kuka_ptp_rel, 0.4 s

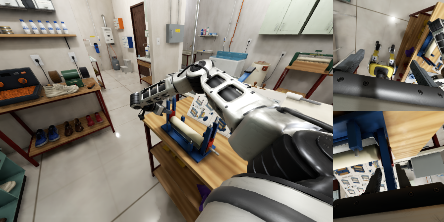R joints 99 33 -126 76 66 -101 -43, 515 -406 126, -4 -82 -57, 100 -6 0, 34. L joints 150 -6 -127 40 -22 115 -140, 403 16 531, 0 0 -100, 0 -100 0, 110. Torso joints 457. Base. Head -40 34. Camera 108 -57 489, 63 -53 -56, -64 -77 0

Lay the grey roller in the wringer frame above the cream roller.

R: PTP_REL {A1 9.60, A2 -0.24, A3 2.09, A4 2.85, A5 4.13, A6 -7.29, A7 -5.04}
L: PTP_REL {A1 0.02, A2 0.09, A3 -0.01, A4 0.17, A5 0.00, A6 -0.10, A7 0.01}
